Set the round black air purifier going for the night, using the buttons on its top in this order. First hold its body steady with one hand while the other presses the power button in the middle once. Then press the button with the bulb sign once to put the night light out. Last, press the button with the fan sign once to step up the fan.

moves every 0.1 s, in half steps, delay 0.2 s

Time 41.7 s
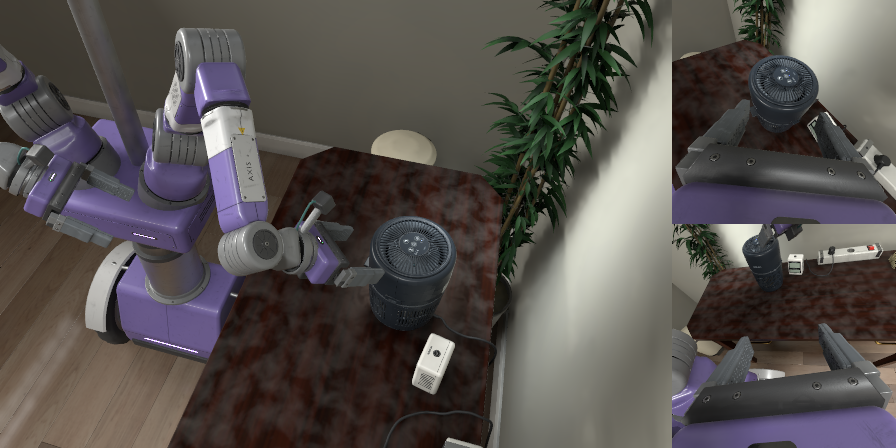C550 R413669394582557493491500400092e330605458 L515681386572557540548500413092e454615427

hold
hold
hold
hold
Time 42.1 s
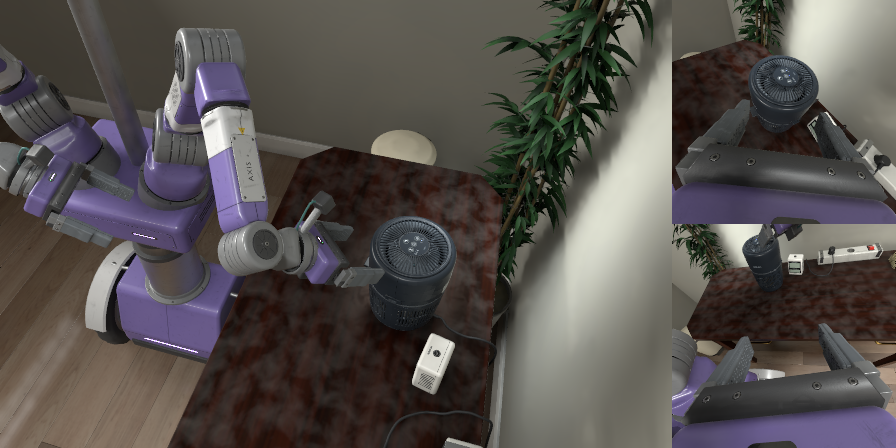C550 R413669394581557493491500400092e330605458 L515681386572557540548500413092e454615427

hold
hold
hold
hold
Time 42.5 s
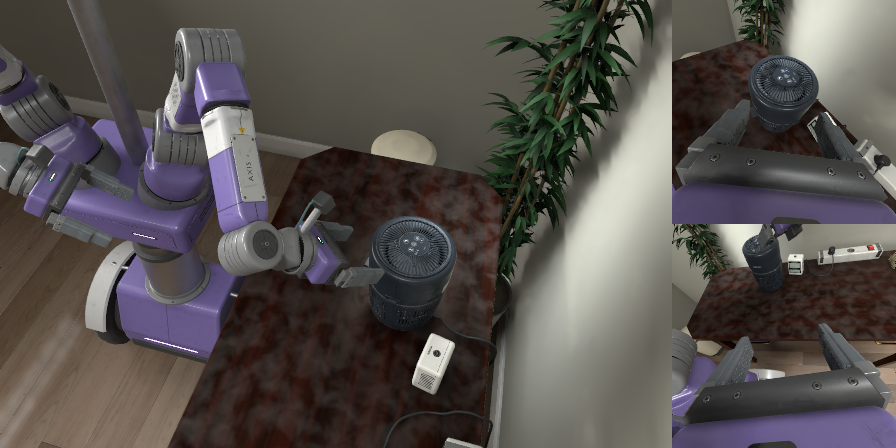C550 R413669394581557493491500400092e330605458 L515681386572557540548500413092e454615427

hold
hold
hold
hold
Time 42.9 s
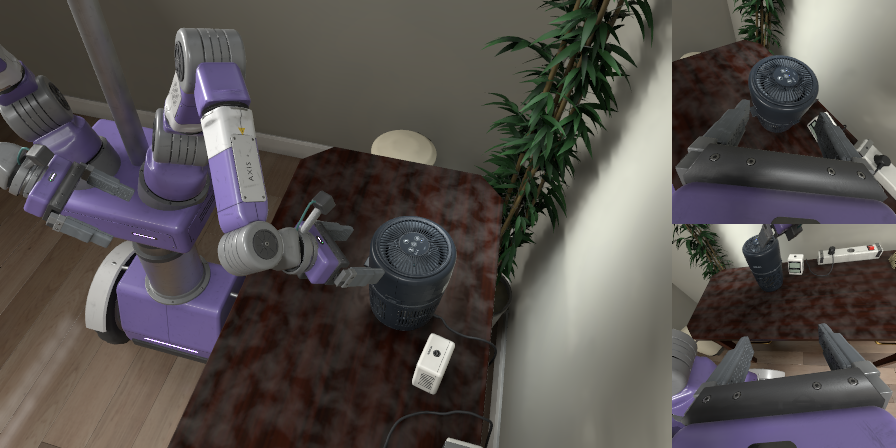C550 R413669394581557493491500400092e330605458 L515681386572557540548500413092e454615427

hold
hold
hold
hold
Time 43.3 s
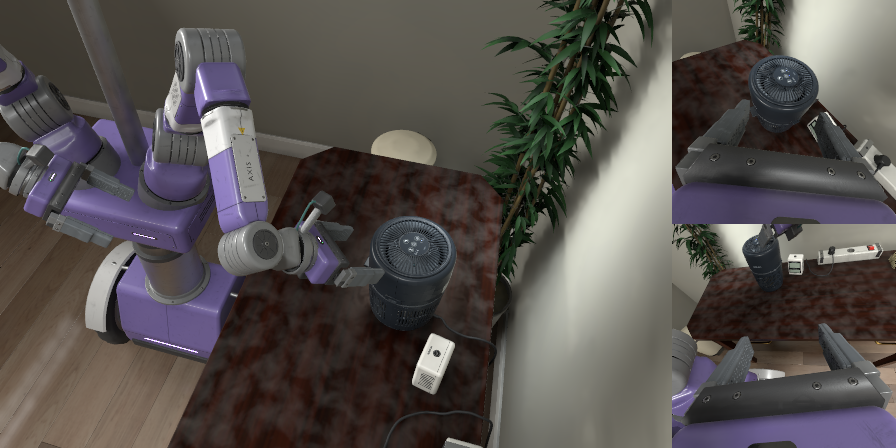C550 R413669394581557493491500400092e330605458 L515681386572557540548500413092e454615427

hold
hold
hold
hold
